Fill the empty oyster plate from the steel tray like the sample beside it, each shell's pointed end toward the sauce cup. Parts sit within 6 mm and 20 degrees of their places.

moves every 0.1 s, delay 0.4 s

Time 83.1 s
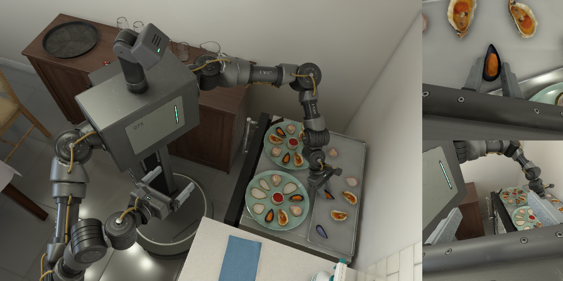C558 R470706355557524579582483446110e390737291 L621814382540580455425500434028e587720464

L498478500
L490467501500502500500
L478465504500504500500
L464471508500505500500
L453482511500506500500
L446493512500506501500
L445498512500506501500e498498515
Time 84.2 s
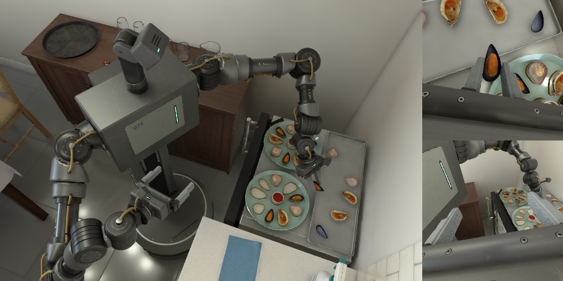C558 R470706355557524579582483446110e390737291 L600799387536580451419500441028e586713477

L444504513500506500500
L445506512500506500500
L449508511500506501500
L457509509500505501500
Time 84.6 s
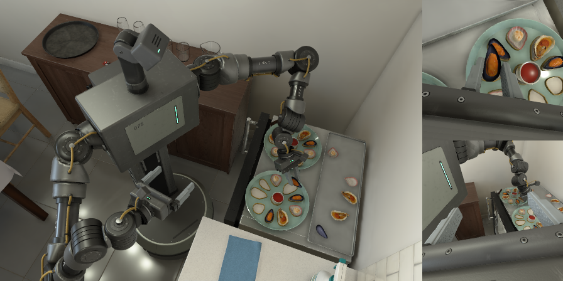C558 R470706355557524579582483446110e390737291 L579799392532580449415500448028e586715480

L474506506
L488503503e499504497
hold
hold
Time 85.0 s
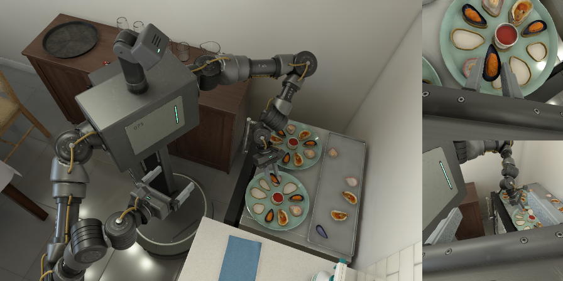C558 R470706355557524579582483446110e390737291 L556802398527580446411500455028e585721478

hold
L502514496
L503526494500501500500
L503527495
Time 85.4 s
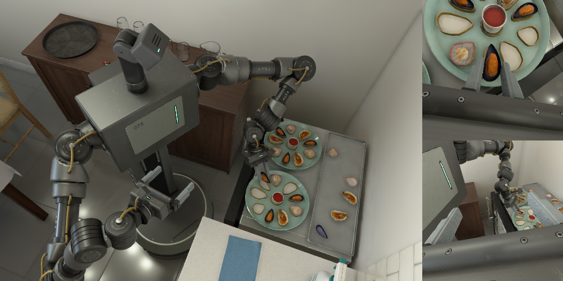C558 R470706355557524579582483446110e390737291 L553803399526580446410500456028e585722478

L502518498
L501510499
L499505500500500500510
L499502500500500500508
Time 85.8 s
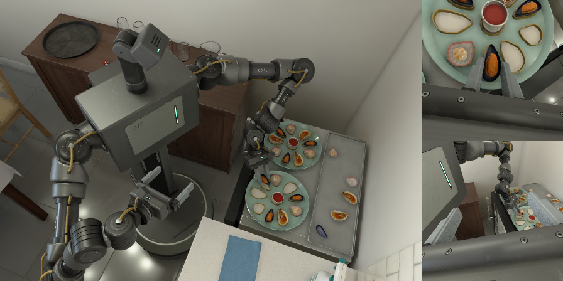C558 R470706355557524579582483446110e390737291 L554810397526580446410500457028e584728478

hold
hold
hold
hold
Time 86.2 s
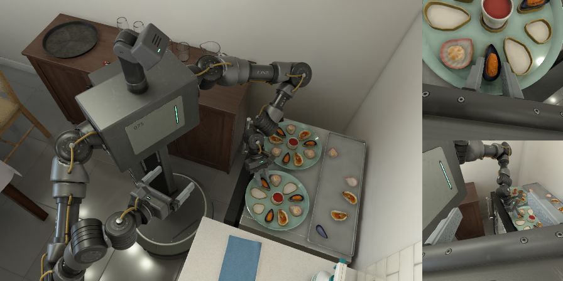C558 R470706355557524579582483446110e390737291 L554813397526580446410500457035e583731479

L500487500500499500500
L502475501500498500508
L513466506500493500500
L527466513500488500517
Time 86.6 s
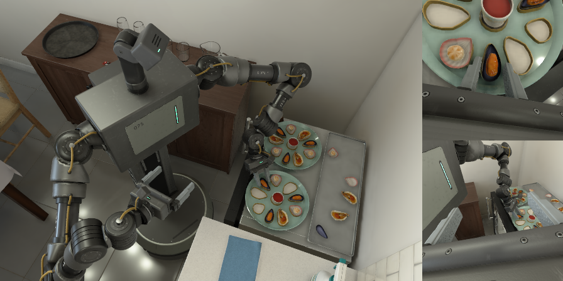C558 R470706355557524579582483446110e390737291 L554813397526580446410500457036e583731479

L543473520501485500500e502463512
L554485526501483500511e496473527
L560495529501482500500e491483533
L560500530500482500508e489490534
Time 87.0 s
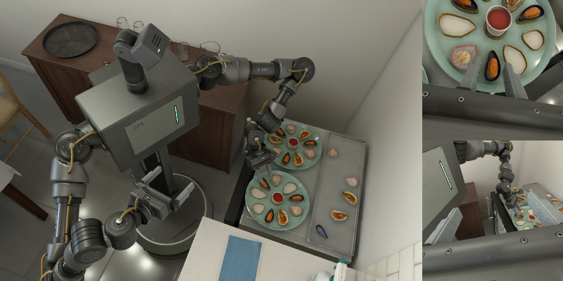C558 R470706354557523579582483446110e390737291 L561800399531580448415499448053e585721478

L560501529500483499500
L560501529500483499500
L559502529501483500500
L559502529500482500500
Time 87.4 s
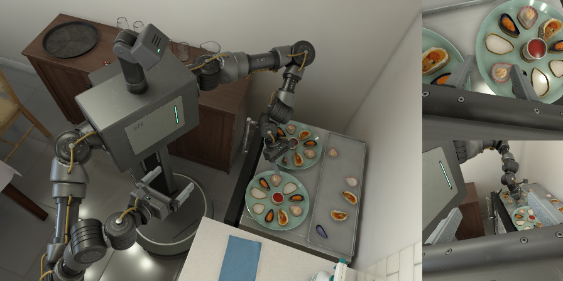C558 R470706355557524579582483446110e390737291 L584798410542580457429499429070e583713490

L559504529500482500500
L559506529500483499500
L559509529501483499500
L557511528501483499500
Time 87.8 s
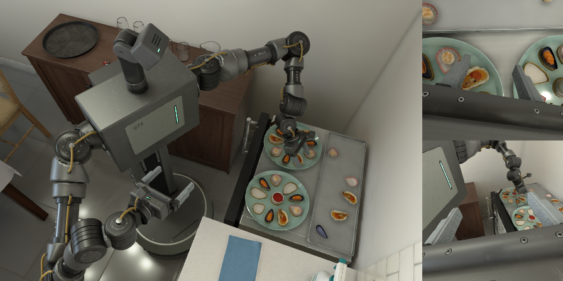C558 R470706355557524579582483446110e390737291 L604799419550580467445500417070e580711498

L551514525500484500500e507501485
L542517521500486500500
L526512513500491499500
L510506506
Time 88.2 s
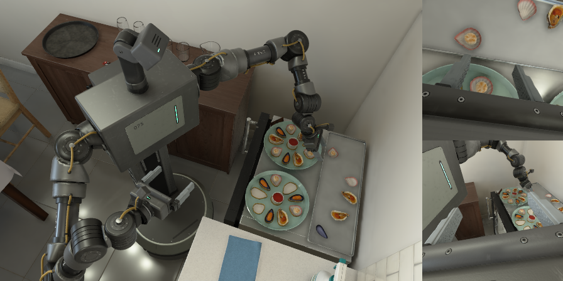C558 R470706355557524579582483446110e390737291 L627802430556580479465500406070e580712498

hold
L499499500
hold
hold
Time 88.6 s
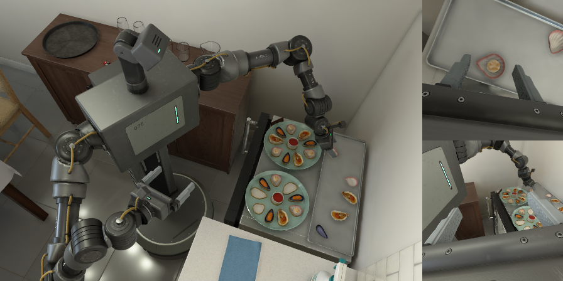C558 R470706355557524579582483446110e390737291 L639807435559580487478500402070e582713493

hold
L500500499
L500500499
hold
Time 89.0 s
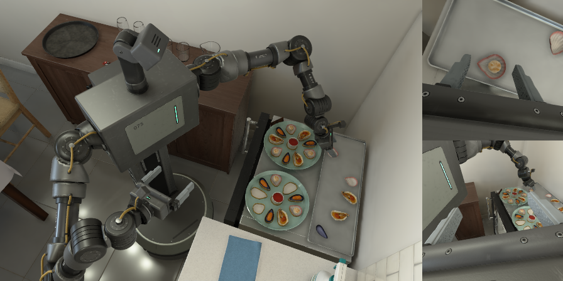C558 R470706355557524579582483446110e390737291 L639807435559580487478500402070e582713493

hold
hold
L502508499500499501500
L504516499500498501500
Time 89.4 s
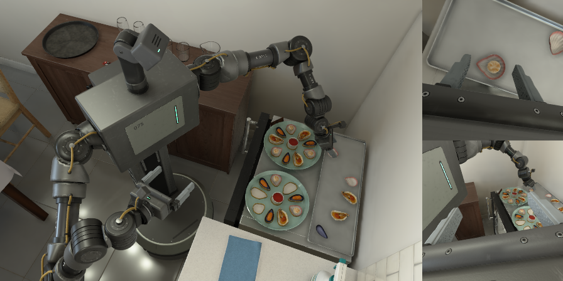C558 R470706355557524579582483446110e390737291 L639807435559580487478500402070e582713493

L505518499
L504514499
L502507500
hold
hold
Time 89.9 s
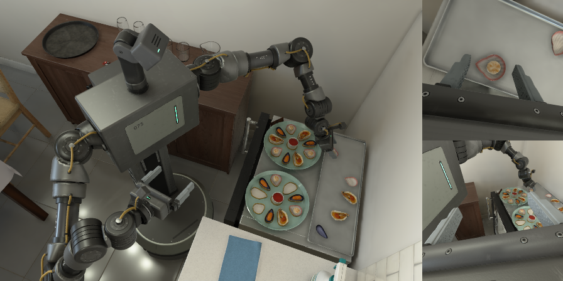C558 R470706355557524579582483446110e390737291 L640811435558580488480500402070e583715489

L500500500500500499482
L500500500
hold
hold
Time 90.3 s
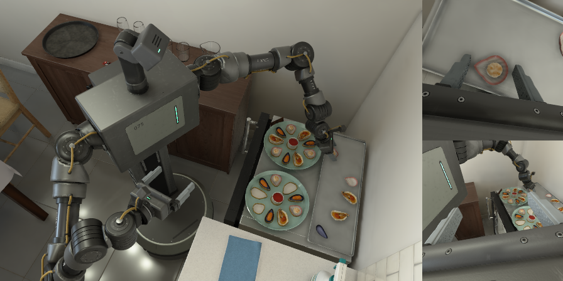C558 R470706355557524579582483446110e390737291 L641813435558580488480500402070e583715488

hold
hold
L500500500500500500496
hold
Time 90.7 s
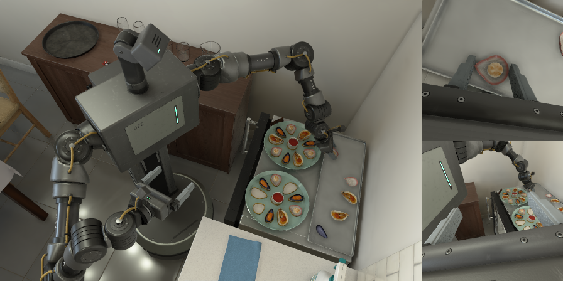C558 R470706355557524579582483446110e390737291 L641813435559580488480500402056e583716489

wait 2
L500488501
L498476499500501501500
L490466492500505501500
L478465484500510500500
L465472474500513500500
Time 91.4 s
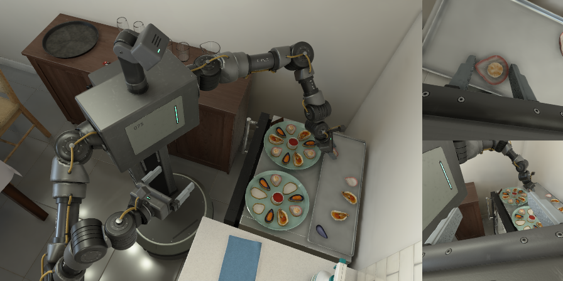C558 R470706355557524579582483446110e390737291 L641812435559580488480500402056e583715489

L456484467500514500500
L451494462500514500500e504496492
L449499462500514500500
L450500462500514500500
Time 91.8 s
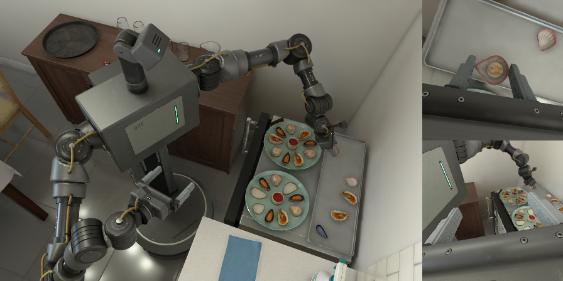C558 R470706355557524579582483446110e390737291 L633800430557580482469500405056e581711496

L449501463500515501500
L449501463500514501500
L449500463500514500500
L449501463500514500500e511502466
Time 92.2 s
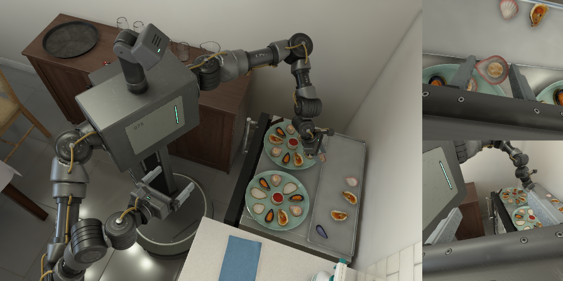C558 R470706355557524579582483446110e390737291 L614798415553580471452500412056e583711491

L449501463500515500500e510501462
L449501463500514501500e509503457
L448502464500514501500e506504452
L449503464500514500500e504506448
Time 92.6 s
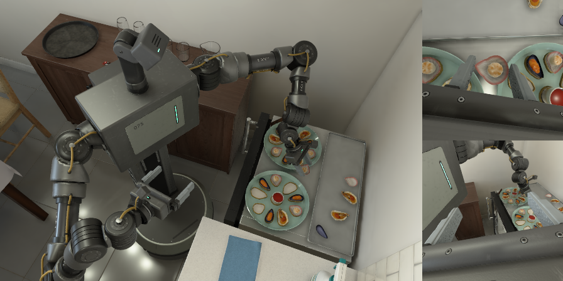C558 R470706355557524579582483446110e390737291 L591799400545580461434500425056e586712480

L449503463500515500500e501504444
L449503463500515500500
L448504464500514501500
L451506466500513500500
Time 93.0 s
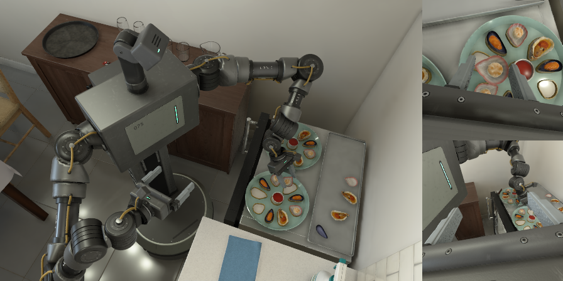C558 R470706355557524579582483446110e390737291 L573799388538580454423500437056e588713462

L458507471500512500500
L475505482
L489502493
hold
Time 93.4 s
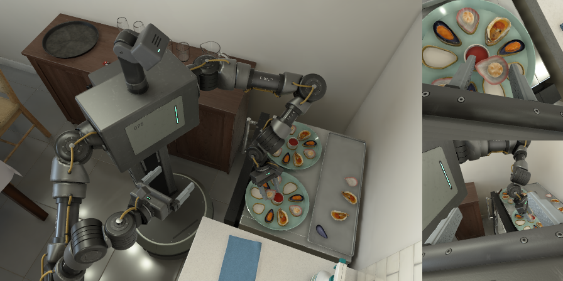C558 R470706355557524579582483446110e390737291 L553801375528580448412500452056e586716439

hold
hold
L502513496e501512507
L503525493e500523511
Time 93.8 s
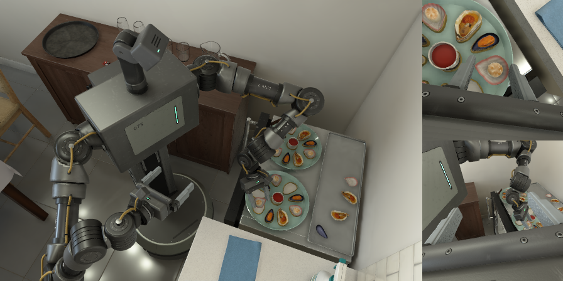C558 R470706355557524579582483446110e390737291 L547802370525580446409500458056e584718432

L503528495e500525512
L502519499e500518511
L501510501e501511509
L500504500500501500510e500505505
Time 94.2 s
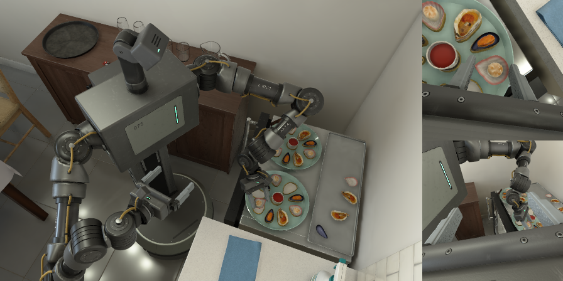C558 R470706354557523579582483446110e390737291 L547807369525580446409500458056e583722433

L499502500500501500504e500501502
hold
L500500500
hold
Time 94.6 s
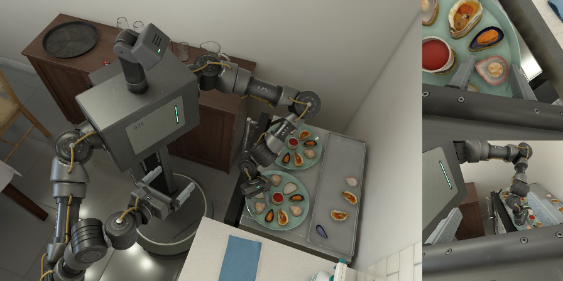C558 R470706355557524579582483446110e390737291 L548812368525580446409500458056e583727436

hold
hold
hold
L500488500
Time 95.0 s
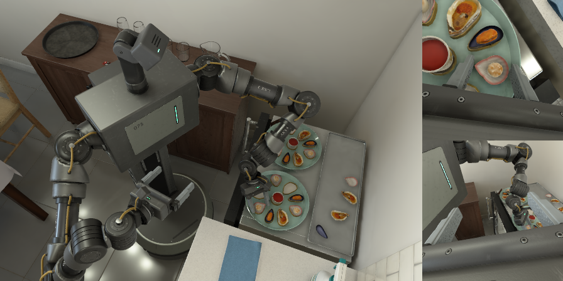C558 R470706355557524579582483446110e390737291 L548813368525580446409500459060e583727437

L502477500500499500500
L512466501499498500500
L525466503500498500497
L543473506500497499500
L555484508500497499500e509484548
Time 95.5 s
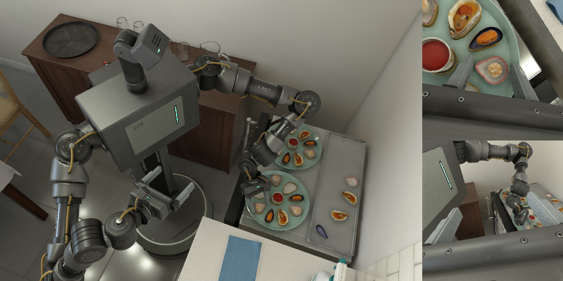C558 R470706355557524579582483446110e390737291 L548807368525580446409500458060e584724435

L561494509499497500500e505492552
L562498508499497500500
L561501508499497500500
L561501507499497499497
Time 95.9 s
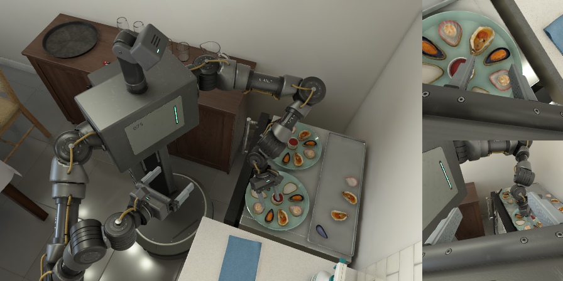C558 R470706355557523579582483446110e390737291 L565798370528580446411500455057e587715446

L560501508499497499497
L561501508499497499497
L561503508499497500500e499498508
L561504508499497500500
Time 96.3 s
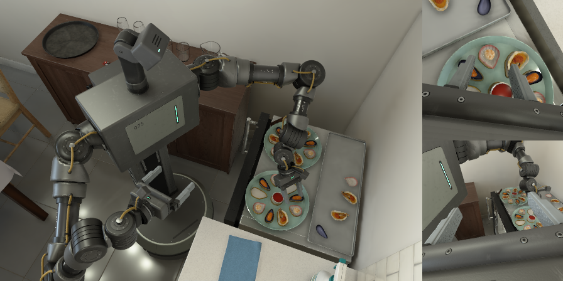C558 R470706355557524579582483446110e390737291 L586798372529579447412500452057e588714462

L560504508500497499500
L560506508500497499500
L560508507499497499500
L560511508499497499500
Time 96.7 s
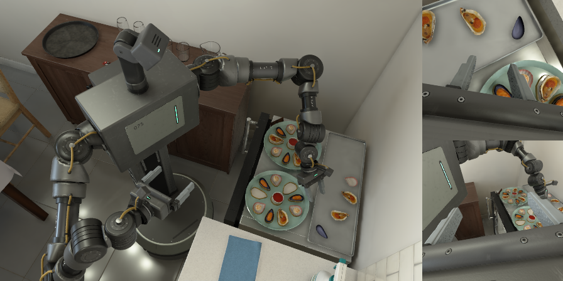C558 R470706355557524579582483446110e390737291 L613799375532579447415499448054e588713467

L553516508500497499500
L545518506500497499500
L526513503
hold
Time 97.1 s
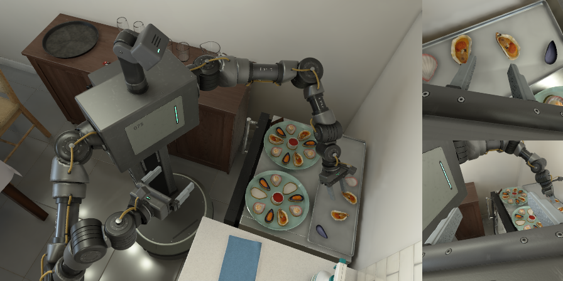C558 R470706355557524579582483446110e390737291 L633802377534578448416500445054e588716463

L501500500
hold
hold
L501509498
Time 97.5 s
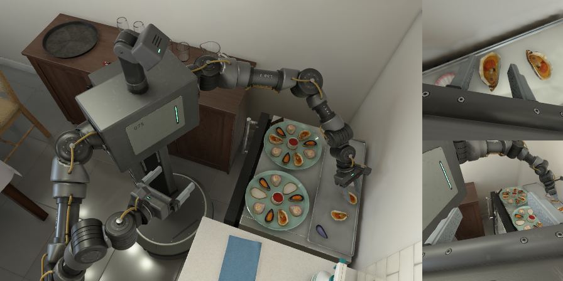C558 R470706354557524579582483446110e390737291 L646807378536578448418500443054e587721457

L503517496
L503519496
L503513496
L501507499
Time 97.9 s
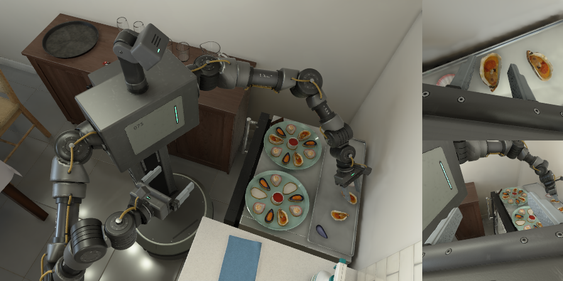C558 R470706355557524579582483446110e390737291 L646808378536578448418500443054e587721456

L500502499
hold
L500499500500500500483
hold
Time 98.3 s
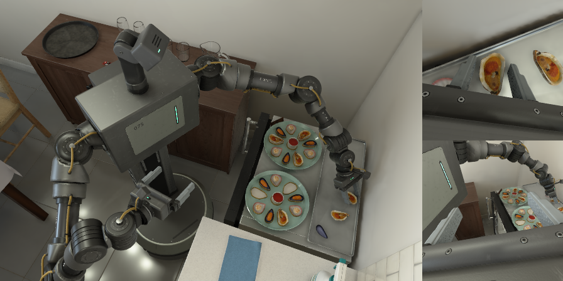C558 R470706355557524579582483446110e390737291 L647814377536578448418500443054e586726452

L500500500
hold
hold
hold
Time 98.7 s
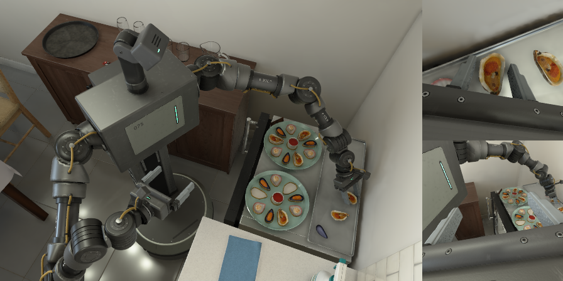C558 R470706355557524579582483446110e390737291 L647814377536578448418500443045e586726452

L500500500500500500496
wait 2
L500488500500498500500
L499476501500496500500
L491466502499488500500e504474517
L480466505500479501500
L466473507500472501500
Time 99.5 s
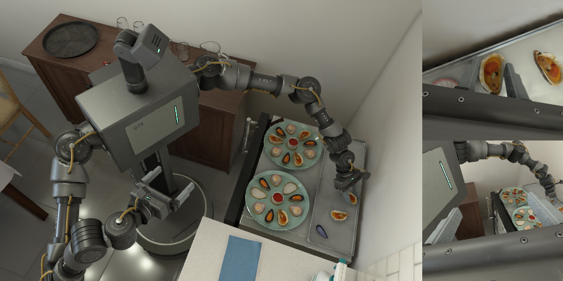C558 R470706355557524579582483446110e390737291 L647814377536578449418500443040e586725453

L456483510501470500500
L449493510501469500500
L448497511500469500500
L447501511500469500500e498503461
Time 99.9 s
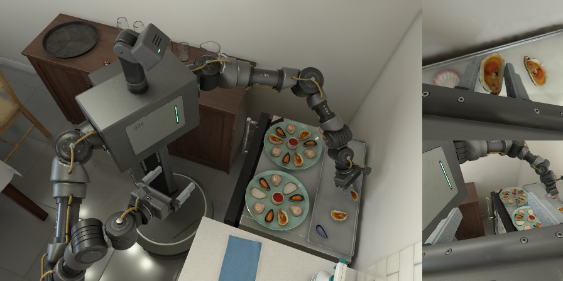C558 R470706355557524579582483446110e390737291 L642802378545578456431499428040e588716459

L448502511501469500500
L454501508501472500500
L458502506501476500500e489494438
L461503507501478500500e484472431
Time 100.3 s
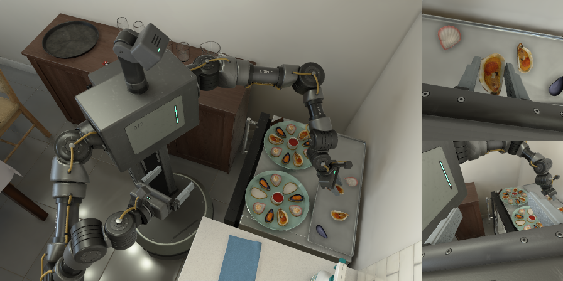C558 R470706355557524579582483446110e390737291 L623799383558578477465499406040e588716453

L457504510501475500500e476461421
Re500501500 L452504512501470500500e468466420
L451506512502470500500e465482431
L457507511502473500500e470493449
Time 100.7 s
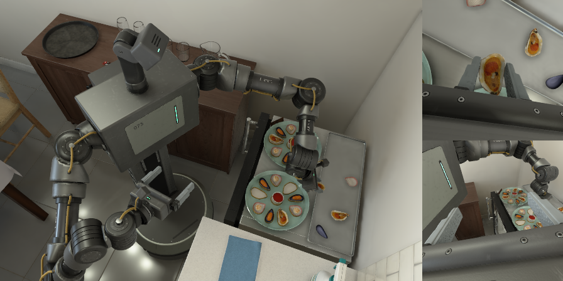C558 R470706355557524579582483446110e390737291 L606799386563578498498499400040e584713431

L472507508501483500500e480498469
L488504504e491500487
hold
hold
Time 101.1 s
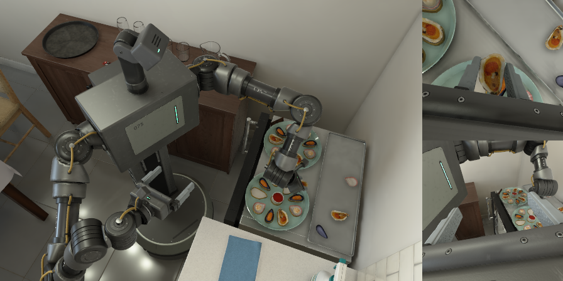C558 R470706354557523579582483446110e390737291 L586802391559578523537499407040e571704405

hold
L503513502e498504497
L506525504e497512494
L506527504e497514495
